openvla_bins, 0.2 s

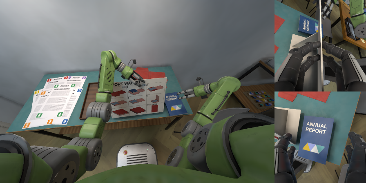R 375 21 698, -36 23 91, 90 -16 40, 126, tips 18 -74 147, 18 74 147, -18 74 147, -18 -74 147. L 29 -59 616, 77 54 33, 8 43 -90, 0, tips 18 7 146, 18 -5 145, -18 -5 145, -18 7 146. Base. Head -5 55. Camera 743, 0 -57 -82

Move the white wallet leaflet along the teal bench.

128 128 128 128 128 128 255 128 128 128 128 128 128 128 128 128 128 128 128 128 122 118 128 128 128 0 128 128 128 128 128 128 128 128 128 128 128 128 128 128 128 128 128
